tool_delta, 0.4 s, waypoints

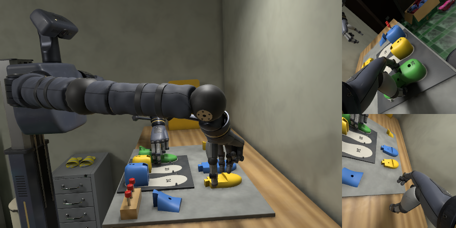R 107 265 591, 0 100 0, 49 0 87, 68, tips 15 5 125, 24 88 126, 7 88 125, -10 40 66, -21 39 59. L -81 366 1020, 3 100 -1, -1 1 100, 54, tips 15 -12 125, 24 -81 126, 6 -81 126, -10 -39 63, -22 -39 57. Camera 402, -1 17 98, 100 6 0

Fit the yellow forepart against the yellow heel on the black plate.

R502505492500500498500t500500500i500499500r500500499l499500499 L499500486500500500499t500500500i500500500m500500500r500499503l500499503
